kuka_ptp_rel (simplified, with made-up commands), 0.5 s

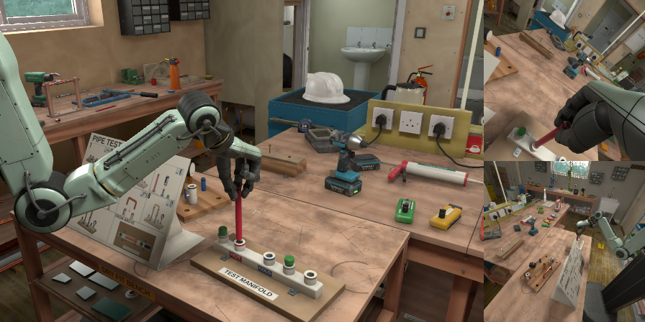R joints 55 4 119 21 -90 -30, 421 -335 1073, 2 -2 -100, 94 -33 3, 4, tips 19 43 148, 31 64 150, 8 68 150, -13 52 67. Torso joints 834. Base. Camera -436 -675 1516, 87 33 -37, 35 -94 -2

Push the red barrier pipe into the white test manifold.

PTP_REL {A1 -0.01, A2 -0.83, A3 -1.44, A4 0.01, A5 2.13, A6 -0.82}
GRIP(0.0)
